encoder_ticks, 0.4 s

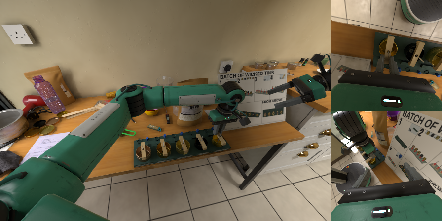R joints -61 135 54 72 164 -69 98, 697 -265 233, 3 77 -64, 100 -4 0, 100. L joints 87 5 -85 78 -94 94 -78, 602 -81 68, 0 0 -100, -49 87 0, 15. Torso joints 464. Base. Head 18 38. Camera 138 25 517, 75 24 -62, 31 -95 0
1357,3580,2657,2868,3912,1259,3167,100,3038,2110,1080,2941,980,3115,1164,15,464,0,0,2048,2252,2480

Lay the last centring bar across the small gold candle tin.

1357,3580,2657,2868,3912,1259,3167,100,3029,2109,1073,2936,972,3105,1160,0,464,0,0,2048,2251,2480
